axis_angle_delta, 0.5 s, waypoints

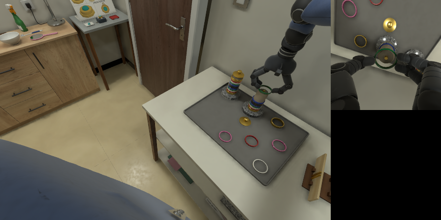R 868 45 170, 0 -3 -100, -8 100 -3, 49, tips 0 -37 161, 15 34 160, -15 34 160. Camera 117 47 703, 49 41 -77, 64 -77 0

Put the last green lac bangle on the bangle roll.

position: 0.0 0.0 -4.2; rotation: 0.97 -0.25 -0.03 0.2; gripper: 3.4; thumb: 0.0 1.1 -0.5; index: 0.0 -0.9 -0.3; middle: 0.0 -0.8 -0.3
